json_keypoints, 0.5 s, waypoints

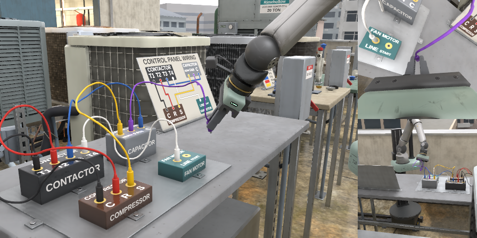R 555 23 107, 44 -36 -82, -14 -93 34, 11. Base. Camera 641 851 328, 0 -97 -25, -100 0 1
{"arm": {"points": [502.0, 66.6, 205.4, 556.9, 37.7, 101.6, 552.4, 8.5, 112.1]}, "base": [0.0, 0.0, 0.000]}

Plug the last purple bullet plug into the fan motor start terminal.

{"arm": {"points": [535.5, 105.7, 183.5, 609.5, 97.5, 88.8, 605.0, 77.9, 89.1]}, "base": [0.0, -0.1, 0.000]}
